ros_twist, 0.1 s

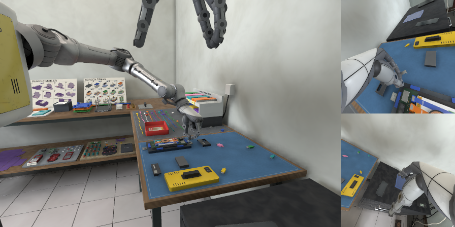R 514 -68 409, 0 0 -100, 100 0 0, 104, tips 9 -10 133, 25 112 135, 7 113 135, -11 113 131. L 609 349 55, -6 -14 -99, -79 61 -3, 0, tips 18 -42 123, 19 -59 124, 7 -48 72, -11 -45 64. Base. Camera 491 -381 364, 4 97 -25, 100 -4 -2

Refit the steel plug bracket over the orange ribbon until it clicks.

right_twist: {linear: {x: 0.000, y: 0.000, z: 0.000}, angular: {x: 0.00, y: 0.00, z: 0.00}}
right_gripper: {position: 0.104}
right_thumb: {thumb_x: 0.000, thumb_y: 0.000, thumb_z: 0.000}
right_index: {index_x: 0.000, index_y: 0.000, index_z: 0.000}
right_middle: {middle_x: 0.000, middle_y: 0.000, middle_z: 0.000}
right_ring: {ring_x: 0.000, ring_y: 0.000, ring_z: 0.000}
left_twist: {linear: {x: -0.043, y: 0.030, z: 0.003}, angular: {x: -0.04, y: -0.01, z: 0.59}}
left_gripper: {position: 0.000}
left_thumb: {thumb_x: 0.000, thumb_y: 0.000, thumb_z: 0.000}
left_index: {index_x: 0.000, index_y: 0.000, index_z: 0.000}
left_middle: {middle_x: 0.000, middle_y: 0.000, middle_z: 0.000}
left_ring: {ring_x: 0.000, ring_y: 0.000, ring_z: 0.000}
cmd_vel: {linear: {x: 0.000, y: 0.000}, angular: {z: 0.00}}
